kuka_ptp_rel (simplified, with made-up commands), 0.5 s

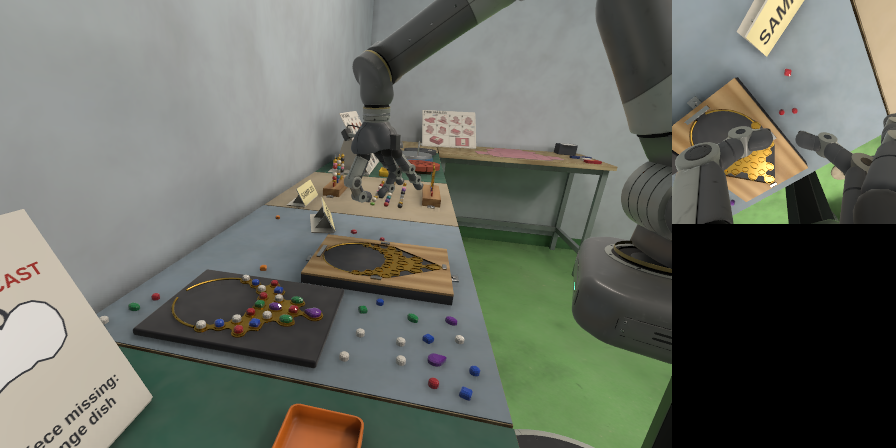R joints -24 22 -28 101 -13 71 82, 582 -6 915, -2 -8 -100, -29 -95 8, 27, tips 0 -26 158, 30 125 157, 0 25 160, -30 125 157. Torso joints 624. Base. Camera 217 746 1134, 50 -80 -33, -84 -54 5

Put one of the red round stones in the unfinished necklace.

PTP_REL {A1 -3.07, A2 5.91, A3 -5.27, A4 3.74, A5 9.71, A6 -6.09, A7 30.31}
GRIP(27.2)
